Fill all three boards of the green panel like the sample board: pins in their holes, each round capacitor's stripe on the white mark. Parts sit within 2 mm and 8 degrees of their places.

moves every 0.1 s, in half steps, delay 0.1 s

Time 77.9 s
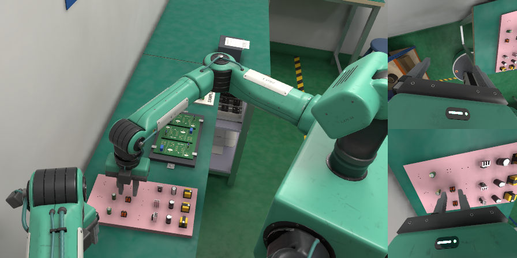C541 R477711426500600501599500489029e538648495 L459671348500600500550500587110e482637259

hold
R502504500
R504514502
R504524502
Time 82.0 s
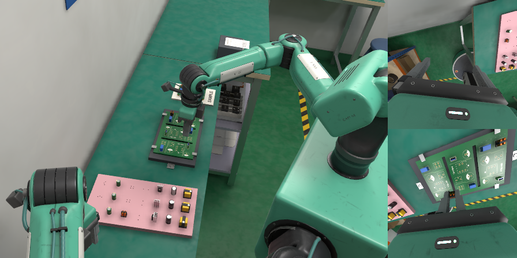C541 R520707492499600501524499597015e603645533 L460671347500600500550500587110e482637259

R508526510
R502530500502498500500
R502526500
R502514500
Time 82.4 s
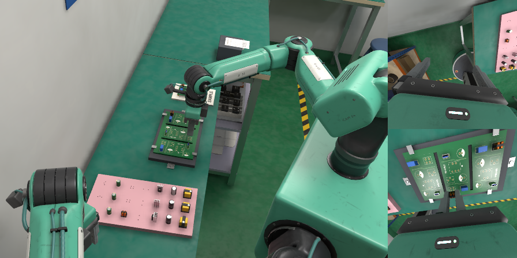C541 R522712496500600501515499599015e607648534 L459671347500600500550500587110e482637259

hold
hold
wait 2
R500498498
hold
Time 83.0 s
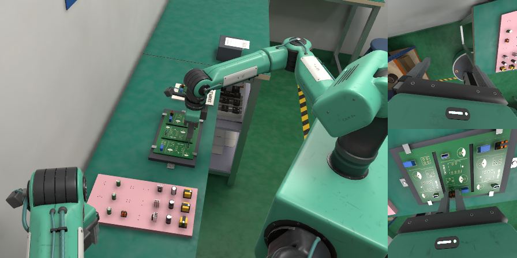C541 R522714496499600502515499599015e607648534 L459671347500600500550500587110e482637259

hold
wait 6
R502504498
R502508498
R502508500
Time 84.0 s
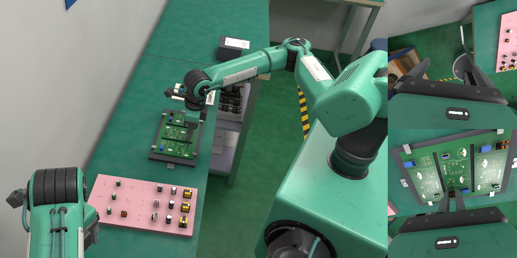C541 R522714496499600502515499599015e606649534 L459671347500600500550500587110e482637259

R502506500500502500500
R502504500
R502504500
R502506500
